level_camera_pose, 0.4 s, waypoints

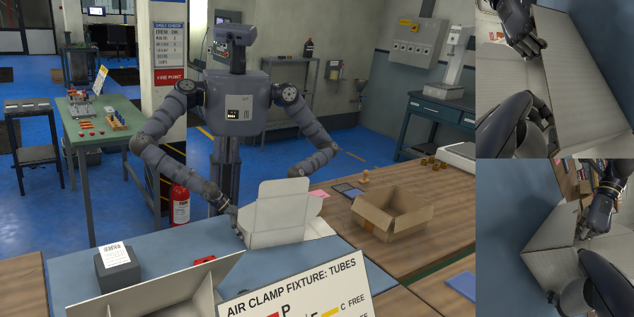R 79 832 1129, 25 84 -49, 93 -8 35, 4, tips 14 39 122, 20 57 124, 4 59 123, -13 59 121, -28 61 109. L 276 811 1177, 42 74 -52, 77 0 63, 0, tips 16 -38 105, 19 -52 109, 7 -45 62, -10 -43 56, -22 -41 51. Base. Camera 851, 3 41 91, 100 -6 0
R520708532525584451593492535004t500500500i500500500m500500500r500500500l500500500 L569703544542574448577500563000t500500500i500500500m500500500r500500500l500500500 B500500500

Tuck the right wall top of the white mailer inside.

R510708524527583451593491536000t505528486i500486494m500495498r501496499l501499500 L559704536543575449577499563000t503482489i505517487m500500501r500501500
